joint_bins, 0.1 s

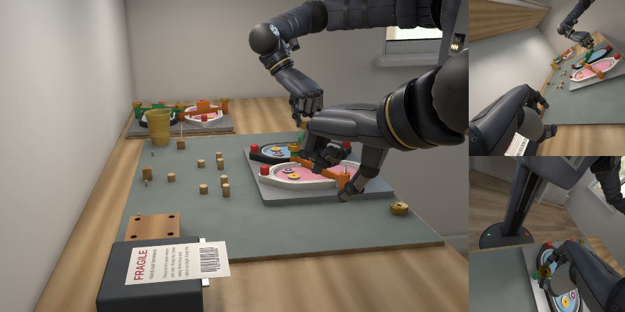R joints 85 42 -94 99 122 -80 -82, 419 -128 80, -4 -4 -100, -70 71 0, 12, tips 15 28 124, 15 65 125, 6 45 62, -10 43 56, -22 41 51. L joints 33 74 -28 88 130 -64 -68, 517 372 147, 19 -35 -92, -43 81 -40, 22, tips 14 -21 124, 15 -72 125, 6 -44 74, -10 -41 66, -21 -40 59. Torso joints 636. Base. Camera 682 869 360, -8 -94 -33, -99 10 -3

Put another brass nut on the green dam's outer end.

128 128 128 128 128 128 128 0 128 128 128 128 128 128 128 128 128 128 128 128 128 128 128 128 128 128 128 128 128 128 57 128 128 128 128 128 128 128 128 128 128 128 128 128 128 128 128 128 128 128
